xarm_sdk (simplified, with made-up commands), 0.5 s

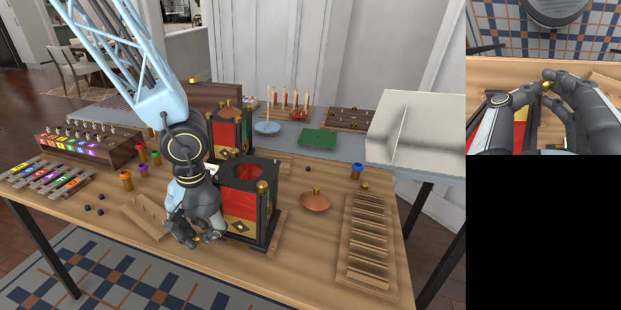R 470 -158 66, 6 3 -100, 13 99 4, 16, tips 0 -15 173, 30 6 173, 0 24 179, -30 6 174. Base. Camera 99 -362 541, 81 25 -53, 27 -96 -4
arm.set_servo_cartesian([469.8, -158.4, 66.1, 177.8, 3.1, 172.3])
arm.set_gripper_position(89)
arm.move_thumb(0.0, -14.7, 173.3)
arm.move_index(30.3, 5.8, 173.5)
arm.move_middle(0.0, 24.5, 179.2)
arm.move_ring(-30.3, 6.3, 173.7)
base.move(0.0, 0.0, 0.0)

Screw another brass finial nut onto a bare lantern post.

arm.set_servo_cartesian([471.1, -158.0, 208.6, 177.9, 2.9, 172.8])
arm.set_gripper_position(2)
arm.move_thumb(0.0, -14.4, 174.1)
arm.move_index(30.3, 12.3, 176.7)
arm.move_middle(0.0, 10.6, 175.7)
arm.move_ring(-30.3, 12.4, 176.9)
base.move(0.1, 0.0, 0.0)
